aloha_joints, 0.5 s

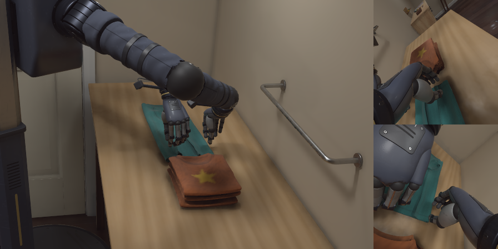R joints 43 74 -72 95 109 -37 -58, 453 -351 68, 0 0 -100, 53 85 0, 24, tips 15 27 125, 21 66 126, 4 66 125, -13 67 122, -28 69 110. L joints 63 -19 -101 62 88 -44 -34, 329 -293 69, 0 0 -100, 34 94 0, 24, tips 15 -27 124, 21 -66 126, 4 -67 125, -12 -67 121, -28 -69 109. Torso joints 761. Camera -617 -1355 864, 62 64 -46, 75 -66 7
[1.104, -0.329, -1.764, 1.090, 1.540, -0.771, -0.588, 0.25, 0.015, -0.027, 0.124, 0.021, -0.066, 0.126, 0.004, -0.067, 0.125, -0.012, -0.067, 0.121, -0.028, -0.069, 0.109, 0.747, 1.293, -1.261, 1.665, 1.900, -0.648, -1.009, 0.25, 0.015, 0.027, 0.125, 0.021, 0.066, 0.126, 0.004, 0.066, 0.125, -0.013, 0.067, 0.122, -0.028, 0.069, 0.110, 0.761]

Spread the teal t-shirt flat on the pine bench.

[1.103, -0.330, -1.765, 1.088, 1.541, -0.771, -0.589, 0.25, 0.015, -0.027, 0.124, 0.021, -0.066, 0.126, 0.004, -0.066, 0.125, -0.012, -0.067, 0.121, -0.028, -0.069, 0.109, 0.738, 1.284, -1.261, 1.652, 1.905, -0.642, -1.022, 0.25, 0.015, 0.027, 0.124, 0.021, 0.066, 0.126, 0.004, 0.066, 0.125, -0.013, 0.067, 0.122, -0.028, 0.069, 0.110, 0.761]
